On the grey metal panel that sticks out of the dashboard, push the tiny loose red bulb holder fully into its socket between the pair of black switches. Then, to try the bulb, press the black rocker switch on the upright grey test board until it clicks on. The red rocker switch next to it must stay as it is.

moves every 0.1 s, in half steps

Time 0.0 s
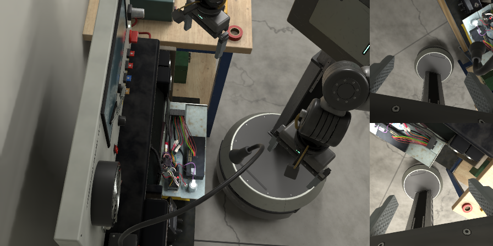C562 R522729432500600500433500574110e511654492 L571725343500600500433500574110e634650343

R500500500500500500495
R499506496500502498500
R497516488500504494487e502498493
R494530475501508489500e506496482
R491542463500512485481e501504471
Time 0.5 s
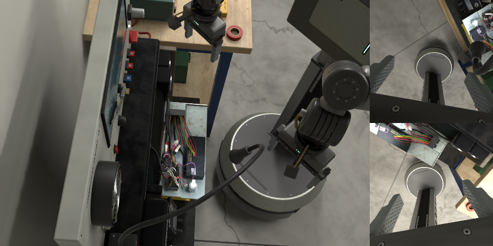C562 R522733429505600501436503577086e511654491 L571725343500600500433500574110e634650343

R487556448499516482500e487530458
R483564434500518477475e480550445
R479568425498522476500e478562439
R477568419497524478473e478572439
R477568417492526484500e474588447
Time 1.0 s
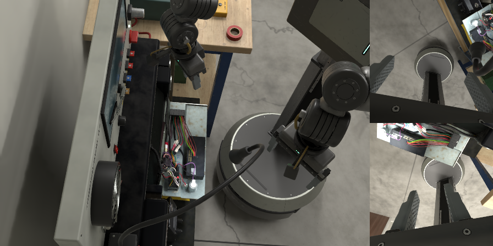C562 R517747413523597498451513586040e507666477 L571726343500600500433500574110e634650343

R478568415489528488477e472604454
R480570412482528494500e470622462
R481574416477526500500e471636476
R482580422474526504500e475650490
R484580430471524507500e484648502
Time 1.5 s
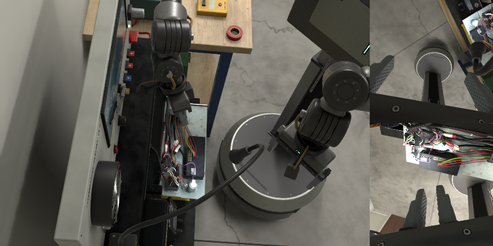C562 R512766391525594478472529591017e501697468 L571725343500600500433500574110e634650343

R487580441469522510500e491640513
R492578451470520512500e496618526
R496570462472518511500e498590532
R499562471476514510500e500572531
R499544482482510509500
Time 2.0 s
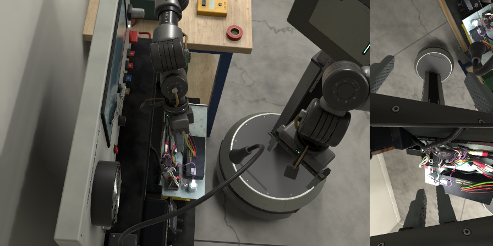C562 R511786380512588454483548586017e500724472 L571725343500600500433500574110e634651343

R501534487487506505500
R500518494
R500508498496502501500
hold
hold
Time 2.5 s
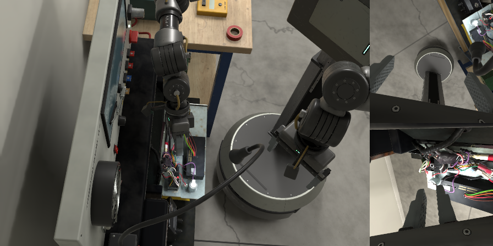C562 R511790378508585448485553584017e500730475 L571725343500600500433500574110e634650343

R502500500
R502506493500504502500
R505516486502508501500e510518483
R508528475502514500500e522544472
R509538471502520500500e533564467
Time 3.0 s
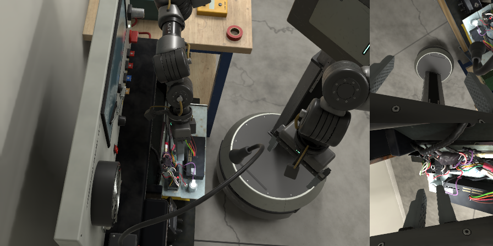C562 R512794374504586448490552585017e502734472 L571725343500600500433500574110e634651343

R512542466502524500500e542572461
R512546466504524501500e545568460
R511542468502520501500e538550463
R506534474502516501500e528530472
R501528481e522524482
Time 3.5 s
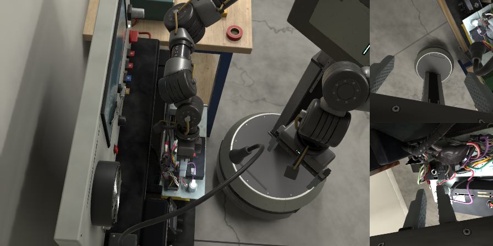C562 R514804367496587450505550587017e512748463 L571726343500600500433500574110e634651343

R496524484500504500500e521526486
R491518490e517522494
R490514492e513516495
R487506497e508510498
R484504500e504508501
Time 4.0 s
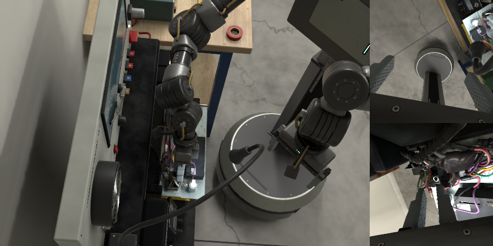C562 R512808365495587450506550586017e516752460 L572725343500600500433500574110e634650343

R480504503
R476504502
R474504503
R476504504
hold
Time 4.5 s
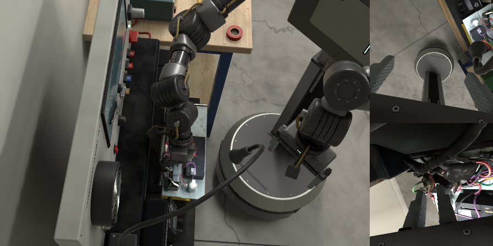C562 R509808365496587450505550586017e516752460 L572725343500600500433500574110e634650343

R484504504
L498500500
hold
hold
R488504503500502502483
hold
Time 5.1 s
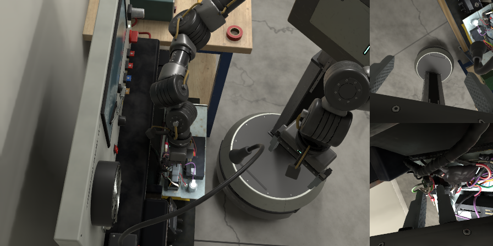C562 R509808365496586450505550586016e515752461 L572725343500600500433500574110e634650343

hold
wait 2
L497500503
hold
hold
R491500506503502512500
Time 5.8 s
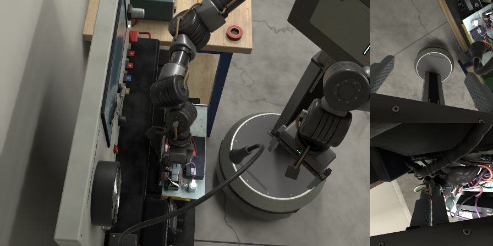C562 R508808364496586450505551586004e515752461 L572725343500600500433500574110e634650343

R494498508505500521500e504508501
R494498508506500532500e511518501
R496496507505500538500e515524500
R496492509506498542500e517526502
R498492509506498542500e519526501
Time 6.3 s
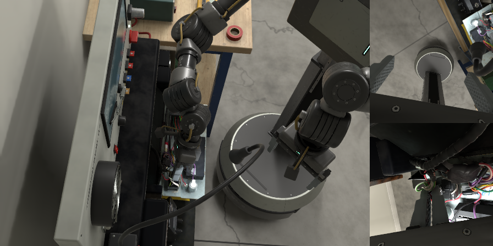C562 R508808364477585452493547588004e519757460 L571726342500600500433500574110e634651343

R498490509505498542500e516522504
R500488508505498542500e507512502
R500486508505498542500
R500484508504498540500
R500484508504498540500
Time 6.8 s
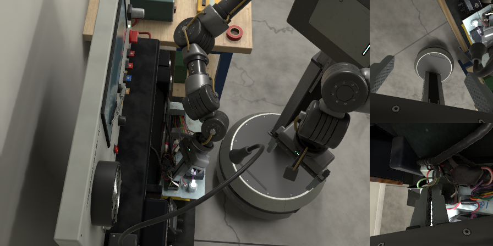C562 R508808364451575455475537589004e520759460 L571726342500600500433500574110e634650343

R502482508503498543500
R502482508503498543500
R504480507503498543500
R504480507502498541500
R504480507503498543500
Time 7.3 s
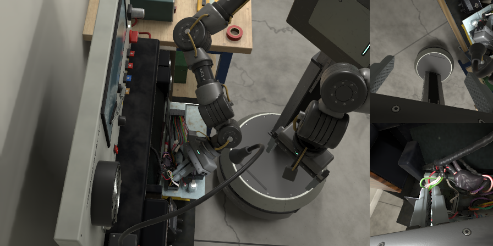C562 R508808364429555456461521590004e519750454 L571726342500600500433500574110e634650343

R504480507503498543500
R504480507503498543500
R503480505503498543500
R503480505502498539500
R503482505501500529500
